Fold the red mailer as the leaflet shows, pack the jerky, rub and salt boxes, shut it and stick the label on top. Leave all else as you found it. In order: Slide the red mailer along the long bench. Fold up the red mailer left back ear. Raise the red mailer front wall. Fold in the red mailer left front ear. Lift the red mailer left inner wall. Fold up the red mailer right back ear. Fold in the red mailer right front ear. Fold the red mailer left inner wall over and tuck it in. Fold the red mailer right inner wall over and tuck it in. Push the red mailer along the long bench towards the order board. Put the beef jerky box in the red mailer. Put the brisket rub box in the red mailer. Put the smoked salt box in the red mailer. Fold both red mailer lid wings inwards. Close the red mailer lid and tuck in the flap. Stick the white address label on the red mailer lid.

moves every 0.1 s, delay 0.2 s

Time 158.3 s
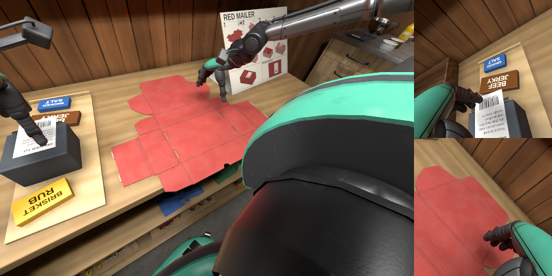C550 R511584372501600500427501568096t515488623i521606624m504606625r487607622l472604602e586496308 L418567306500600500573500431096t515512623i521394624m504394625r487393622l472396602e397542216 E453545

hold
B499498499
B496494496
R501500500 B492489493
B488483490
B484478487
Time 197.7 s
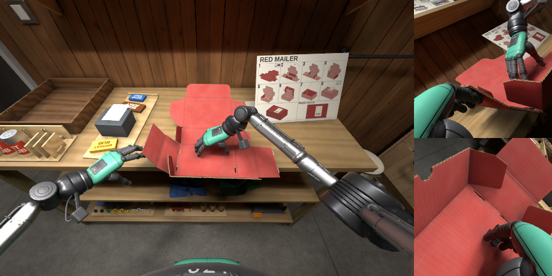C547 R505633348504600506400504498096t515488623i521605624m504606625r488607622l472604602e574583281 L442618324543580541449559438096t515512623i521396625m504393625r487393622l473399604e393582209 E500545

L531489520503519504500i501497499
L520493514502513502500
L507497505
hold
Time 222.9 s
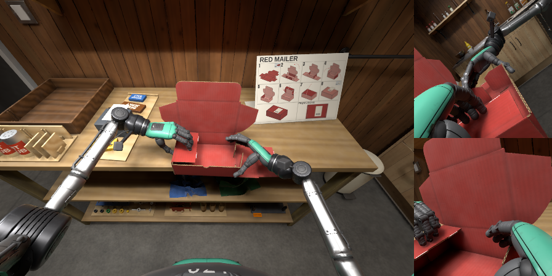C547 R520621337417555507487468594096t515477618i521612620m504613621r490611620l471606601e574605229 L475618342544590498410544504061t515491624i521415625m504416625r487415622l473413609e415590267 E500545

L501523500501500538500r500507500
L501521500502500535500t500495500i500505500m500502500r500504500l500502500
L500512501502500521500t500496500i500505500m500503500r500501500l500502500
L499504501m500503500r500501500l500503500
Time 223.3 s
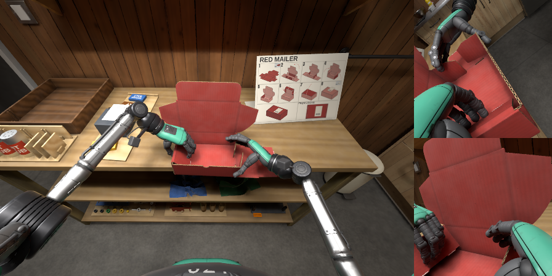C547 R520621337417555507487468594096t515477618i521612620m504613621r490611620l471606601e574605229 L474626342500600499400500504043t515480624i521423625m504420625r487424622l473423609e414586272 E500545

Lt500496499i500504499m500504500r500501500l500504500
Lt500496499i500505499m500503500l500504500
L499500500500500500500m500503500r500501500
Lt501495500i500505500m500502500r500502500
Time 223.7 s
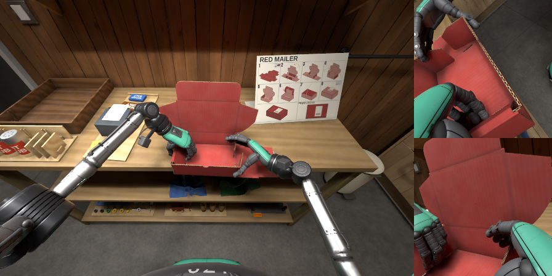C547 R520621337417555507487468594096t515477618i521612620m504613621r490611620l471606601e574605229 L474628342488599500401488504036t515477624i521426625m504424625r488426622l473427609e416585274 E500545

L499500500t501494500i500506500m500502500l500501500
L498501500t501493499i500506500m500503500l500502500
L497501500t501491498i500508499m500504500r500502499l500503500
L497501501t501490497i500509498m500504499l500503500
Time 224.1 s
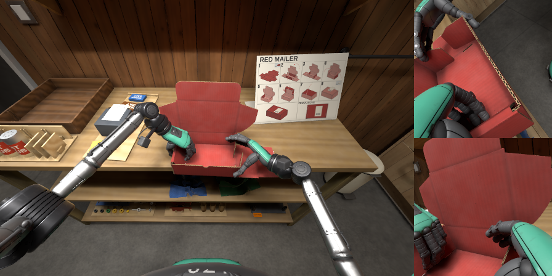C547 R520621337417555507487468594096t515477618i521612620m504613621r490611620l471606601e574605229 L473628342488599500401488504032t515474624i521428625m504427625r488428622l473429609e415585274 E500545

Lt501490498i500509498m500504499l500503500
Lt501490498i500508498r500501500
L500500500t501489498i500508498m500502500
Lt501488497i499510498m500503500l500502500
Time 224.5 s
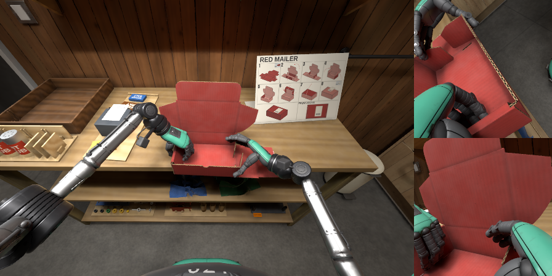C547 R520621337417555507487468594096t515477618i521612620m504613621r490611620l471606601e574605229 L472629342488599500401488504024t515470623i521432625m504431624r488430621l473432609e415585274 E500545

Lt501486496m500504499r500501500
Lt501485495i499511497m500504499
Lt502483495i500512497m500504499r500502500l500501500
L500499500500500497500m500504499
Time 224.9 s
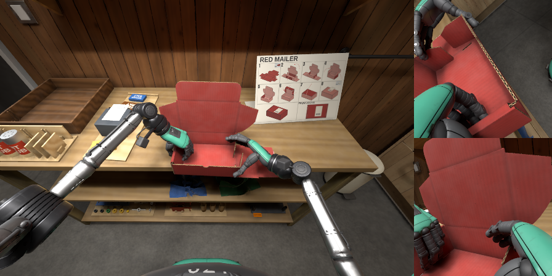C547 R520621337417555507487468594096t515477618i521612620m504613621r490611620l471606601e574605229 L472629342488599500401488504022t515469623i521433625m504432624r488431621l473434609e415584274 E500545

L498497500499500489500t502481494i500513497m500504499l500501500
L496495501499500481500t502480493i499514496m500505499r500502500l500502500
L494494501499500478500t502479493i499514496m500505499
L494494501499500479500t502478492i499515495m500506498r500502500
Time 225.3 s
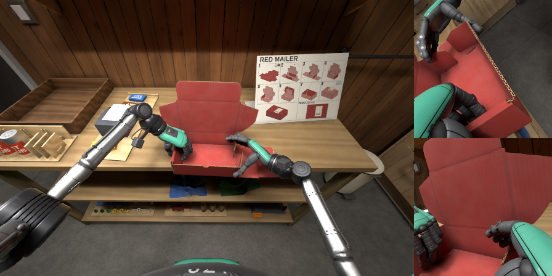C547 R520621337417555507487468594096t515477618i521612620m504613621r490611620l471606601e574605229 L472628342499600500400499504019t515468623i521435625m504434624r488432621l473435609e414585272 E500545

L494495500499500480500t503478492i500515495m501506498r500502500
L494495500499500479500t503478492i500515495m501507498r500502500l500502500
L495495500499500479500r500502500l500503499
L495495501500499482500t502479491i499511496r500502500
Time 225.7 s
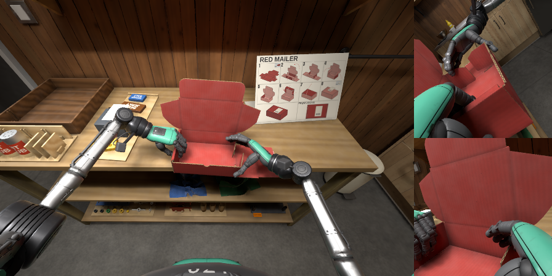C547 R520621337417555507487468594096t515477618i521612620m504613621r490611619l471606601e574605229 L470625342530595498405530504007t515462622i521441624m504439623r488435621l473435609e413588268 E500545

Rt500497498i500507496m500506497r497508495l501509493 L497496501500499489500t501475489r500503499
Ri500508495m500507495r497507495l500511491 Lt501471487i499509497l501503500
Rt501496497i500507495m500507495r496506495l501510491 L500497501500499497500t501470486r500502500
Rt499498498r496506495l501506494 Lt501469486i500510497l502503500
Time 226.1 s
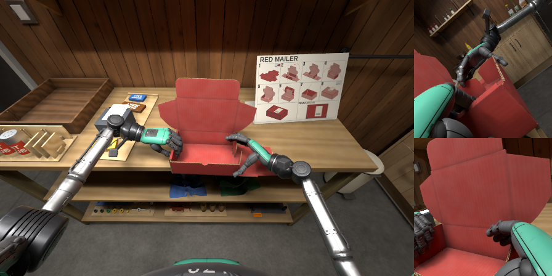C547 R520621337417555507487468594096t515477618i521613620m504614621r490613618l471608600e574605229 L469624342547588497412548504010t517467624i521443623m505441623r488437621l472435609e414590266 E500545

Rt500498498r495505496 L500499500t501470486r500501500
Rl501504496 L502500500501499505500t500485495i500505499l501502500
Rl501504495 L506502500501500516500t500501500i499500500m500499500r500499500l500499500
Rr496499501l501504495 L509504499501500523500i499499499r500498500
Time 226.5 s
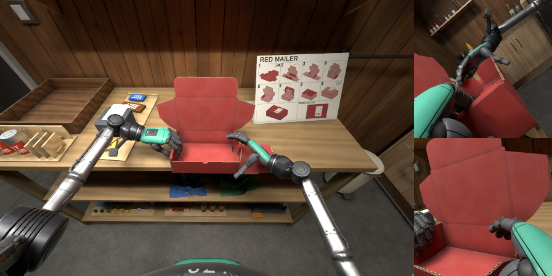C547 R520622337417555507487468594096t515473614i521620615m504621616r489625610l472618592e574605229 L469624342546589497411546503009t517465623i521442624m505441623r488439620l473435609e414590266 E500545

Rr498498501l501504495 L510506499502500526500t500504500i500499499m500499500r500497500l499497500
Rr498497502l501502497 L510506499502500528500t500503500i500498500m500497500r500497500l500497500
Rr499496502 L509507499501500528500t500503500i500496501m500496500r500496500l500496500
Rr499496503 L507505500501500520500t499507500i500493501m500494501r500495501l500495500
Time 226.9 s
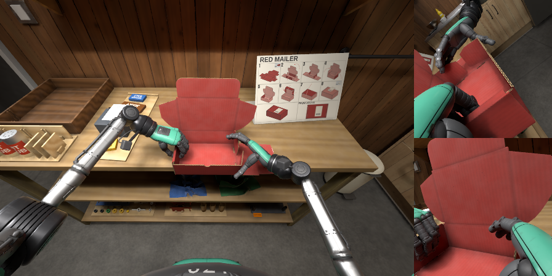C547 R520622337417555507487469594096t515473614i521620615m504621616r486625609l471620589e574605229 L472627342512599499401512504013t517469624i520441623m505440623r488437620l472434609e413587269 E500545

Rr500496503 L504501500501500509500t499507500i501493501m500494502l500496500
Rl501502497 Lt498506500i501494501r500497501
Rr499496503l501501497 L499500500t498502500m499497501
Lt499499501
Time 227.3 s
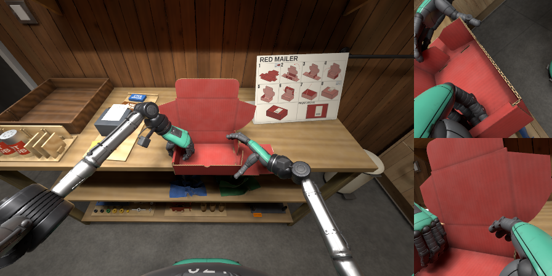C547 R520622337417555507487468594096t515473614i521620615m504621616r487623611l471619590e574605229 L473628342487599500401487504028t516476624i521434625m505433624r488432621l472429609e415584274 E500545

Rl501501497 Lt500499501l500501500
Rr499497502 Lt500495500i500504500m500504500r500505500l500505500
Rr499497502l501502496 L499500500t500494500
L498501500t500494500r500505500l500505500
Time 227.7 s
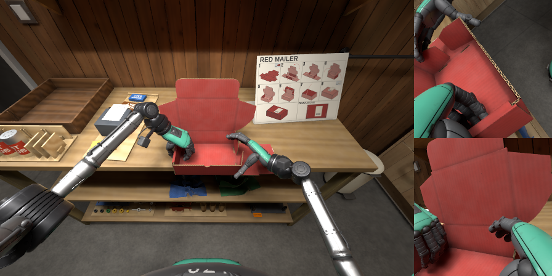C547 R520622337417555507487468594096t515473614i521620615m504621616r487622612l471619591e574605229 L473628342487599501401487504030t515477625i521432625m504431625r488431622l472429609e415584274 E500545

Rl501503496 L498501500t500495500i500504500m500504500r500505500l500505500
Rr499497501l500503495 L498500500t500495500m500504501r500505500l500505500
Rl500503495 L499500500t500495500i500504501m500504501r500505500l500505500
Rl500502497 Lt500495500i500504500m500505500r500505500l501505500
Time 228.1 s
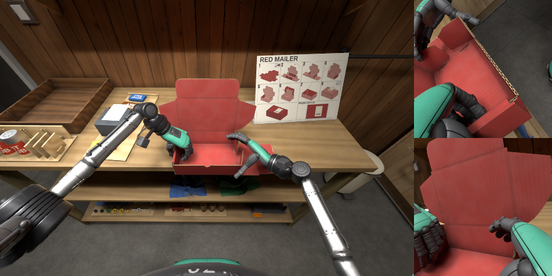C547 R520622337417555507487468594096t515473614i521620615m504621616r487622613l471619590e574605229 L472629342487599501401487504019t515470625i521437625m504437625r488438622l472436609e415584274 E500545

Rl500499501 Lt500500499i500505500m500506500r500505500l501505500
Li500506500m500506500r500505500l500505500
Rl500499501 Lt500501499i500505500m500505500r500505500l500505500
Rr499499501 L499498500500500494500i500506500m500506500r500504500l500504500
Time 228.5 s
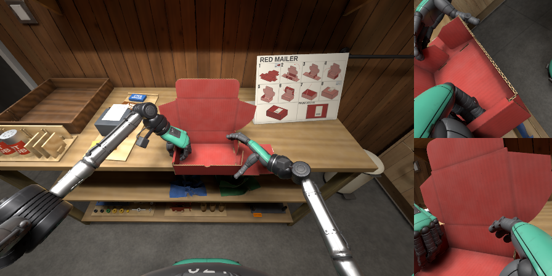C547 R520622337417555507487468594096t515473614i521620615m504621616r488621613l471618591e574605229 L472629342487599501401487504011t515468625i521442625m504443626r488444622l473442609e415584274 E500545

L496495500499500484500t501492498i500505498m500503498r500505500l500505500
Rr498499500 L493494500499500479500t502476492i499511495m501505497r500503499
Rr498499500l500501499 L492494500499500478500t504463483i498517491m501508495r501506497
L493494500499500478500t505462482i498518491m501509495r501507496l501503499
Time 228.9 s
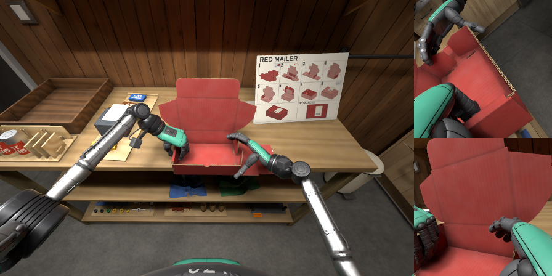C547 R520622337417555507487468594096t515473614i521620615m504621616r488621613l471617592e574605229 L472627342503600500400503504007t515469624i521447626m504447626r487448623l472448609e413585272 E500545

Rr498500500 L494495501499499478500t504463482i497519491m500511495l502505498
Rl500501499 L494495501499499478500m500510495
Rl500501498 L494493502499499477500t503463481i496519490
L496493502500499482500t503460480i500518491m501507495r501505498l502505498
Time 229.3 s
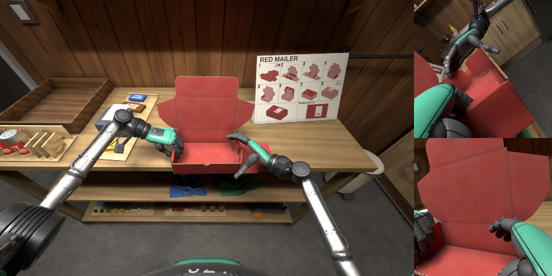C547 R520622337417555507487468594096t515473614i521620615m504621616r489622611l471618591e574605229 L470626342534594498406534504004t517467624i521448625m504449625r487449622l472446610e413588267 E500545

Rr496497502 L498495501501498489500t500458479i500514493m501504497r501503499l502504499
Rr495497503l500501498
Rr494496503
Rr494495504
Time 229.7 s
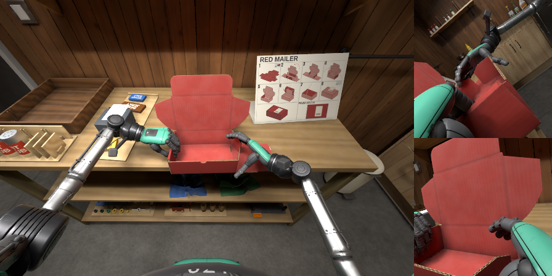C547 R520621337417555507486467594096t515473614i521620615m504621616r490624610l471619591e574605229 L469624342548588497412548504007t519472625i520450623m504451623r488451621l472446610e414590267 E500545

Lt499456479i500513495m500503498l504506498
R500503498r494494504 L501498499501499501500
R500503496l500502497 L504501497502499514500
R500502494r494494503 L506504495502499524500t498456479l502504498
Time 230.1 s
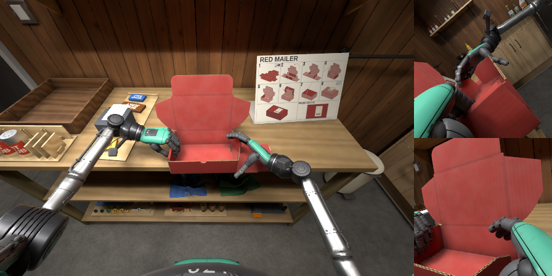C547 R520621337417555507486467594096t515473614i521620615m504621616r489624612l471618591e574605229 L469624342546589497412547504007t519472625i521450624m504451623r488451621l472446610e414589267 E500545

R500502494r495495502l500503496 L507507494502499529500
R500502496l500503496 L506509496502499529500i496516492m501507497r501505498
Rr497498500l500504495 L505511498501500526500
Rr498499500 L503510499501500519500t499461480m501507497r501505498l498499500
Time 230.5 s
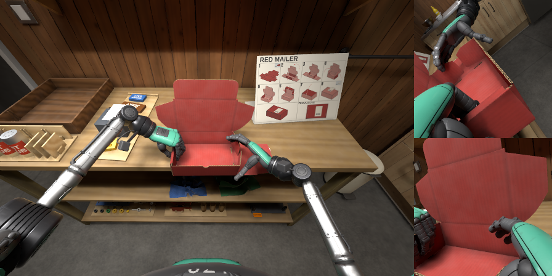C547 R520622335417555507487468594096t515473614i521620615m504621616r485619614l471619591e574605228 L470627341508600499400508505003t517467624i523448625m504449624r488450622l474449608e411587268 E500545

Rr499500500
R500500500l500503496 L499505500500500502500
Rr500501500
hold
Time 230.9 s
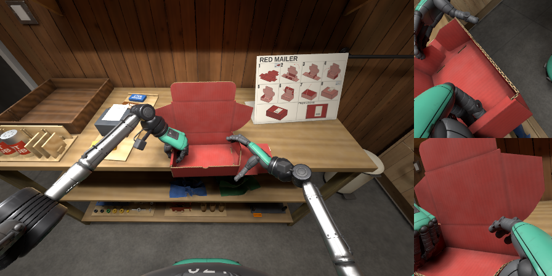C547 R520622335417555507487468594096t515473614i521620615m504621616r485619613l471620589e574605227 L470629341487599501401486504003t517468624i525450624m504450623r488452621l473449608e413585273 E500545

Rr500501499
Rr500500499l501500499
R499499500r501500499l501498502
Rl500499501
Rr501501500 Lm500504498
Rl500501499
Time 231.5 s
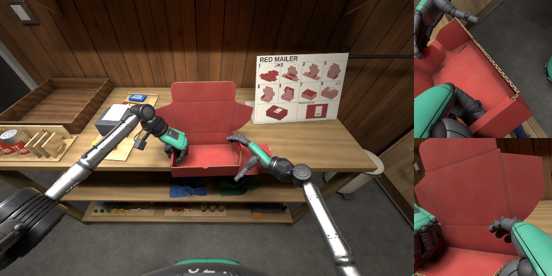C547 R520622335417555506487469594096t515473614i521620615m504621616r486620612l471619590e574605227 L471629341487599501401487504003t517468624i525450624m504450623r488452621l472449608e413585272 E500545

Rr500501500
Rl501500500
Rl500499500
L499506500
Rl500501499 L499507500
Rl500501500 Lt498460479i494516492
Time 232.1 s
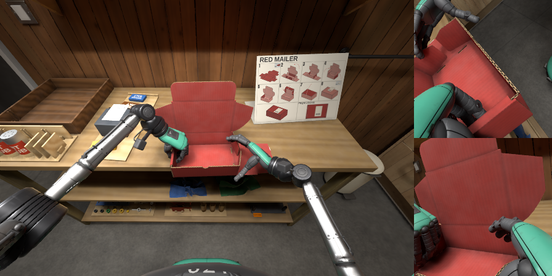C547 R520622335417555506487469594096t515473614i521620615m504621616r487622612l472618592e574605227 L471629341487599501401487504003t517468624i525450624m504450623r488452621l472449608e413585273 E500545

Rl499502498
L499507500
Rl500501499 L499507500
hold
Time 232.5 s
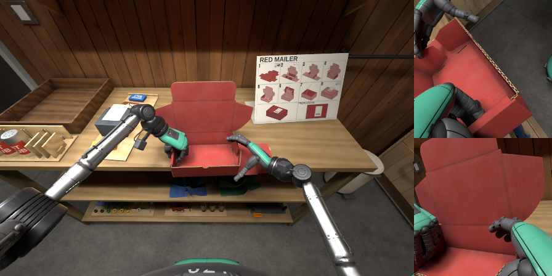C547 R520622335417555507487469594096t515473614i521620615m504621616r487622612l472617592e574605227 L471629341487599501401487504003t516468624i523450624m504450623r488452621l472449608e413585273 E500545

hold
L499505501
L499502501
R500500499500501500500 L499502500499502501500
R500500496500503500500 Lt500459478i497516492m500504499r501504498
R499501494500503500500 L499502500500503500500
R499500494500503500500 L499502500500504500500
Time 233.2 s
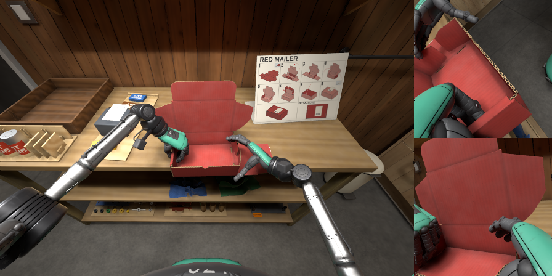C547 R520622334417555507487469594096t515473614i521620615m504621616r487622612l472618591e574605226 L470629340486599501401486505003t516468624i523449625m504450624r488451621l472449608e413584272 E500545

Li499516492m501506497
hold
hold
Li496518491
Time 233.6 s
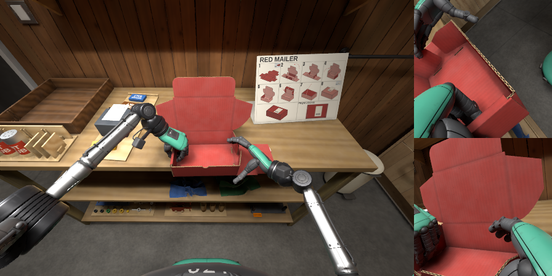C547 R519622332417555511492469595096t515473614i521620615m504621616r487622612l472618591e573605223 L470629340486599501401486509003t515467624i520448625m504449625r488451621l472449608e413584273 E500545

hold
hold
hold
R499501499 Li498517492r500503498
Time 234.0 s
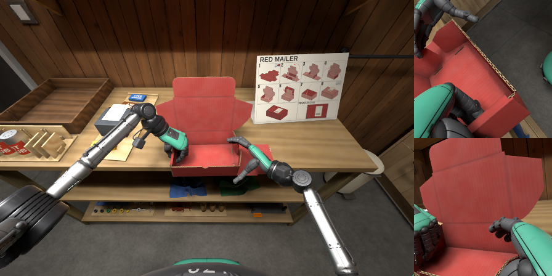C547 R519622332417555511491469595096t515473614i521620615m504621616r487622612l472618591e573605222 L470629340486599501401486509003t516467624i523448625m504449624r488451621l472449608e413584273 E500545

hold
hold
Li501516493
hold
Lt500479492i502509497m500503499r500502499
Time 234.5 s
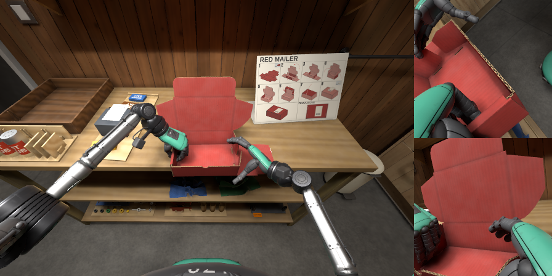C547 R519622332417555511491469595096t515473614i521620615m504621616r487622612l472618591e573605222 L470629340486599501401486509003t514466624i518448625m504448624r488450621l472449608e413584273 E500545

Lt501500500i501500500m500501500r500501500
Lt500501500i500499500m500499500r500499500l500499500
Lt500501500i499499500m500498500r500498500l500498500
Lt500501500i500498500m500497500r500497500l500497500
R500499500 Lt500502500i500497500m500497500r500497500l500496500
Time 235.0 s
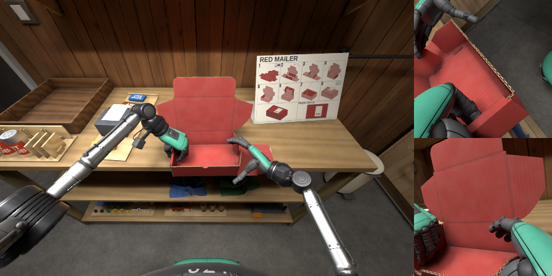C547 R519622332417555511491469595096t515473614i521620615m504621616r487622612l472618591e573605222 L470629340486599501401486509007t514469624i518446625m504447625r488450621l473448608e413584273 E500545

Rr500499500 Lt500507500i501490500m500490500r500489500l499488501
Lt500510500i501483500m500485500r500484500l499483501
Lt501507500i503485500m500485500r500487500
R500500500r500501500 Li502492500r500489501l500490500
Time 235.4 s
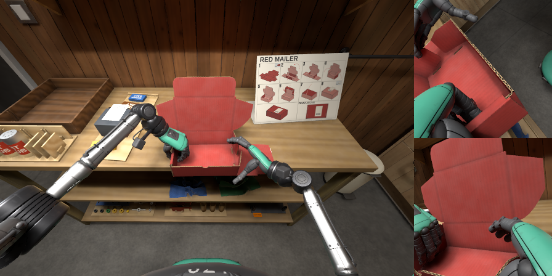C547 R519622332417555511491469595096t515473614i521620615m504621616r487621612l472618591e573605222 L470629340486599501401486509018t514473624i518440625m504441625r488442621l472440609e413584273 E500545

Lt501500500l501495500
hold
Li501500500r500499500
hold
